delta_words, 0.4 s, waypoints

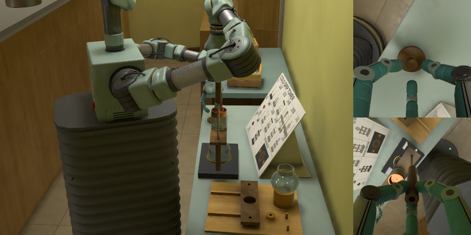R 123 533 1471, 0 100 0, -100 -1 -2, 13, tips 0 -14 146, 11 7 146, -15 8 146. L 140 870 1947, 0 100 0, 52 0 86, 34, tips 0 25 146, 21 -13 146, -22 -13 147. Base. Camera 933, -2 42 91, 100 4 0

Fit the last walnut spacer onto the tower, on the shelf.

R down 69 near 1 tipaway 0 close 13t499510495i486493492m518492490 L right 0 close 1i500500500m500500500 B500500500
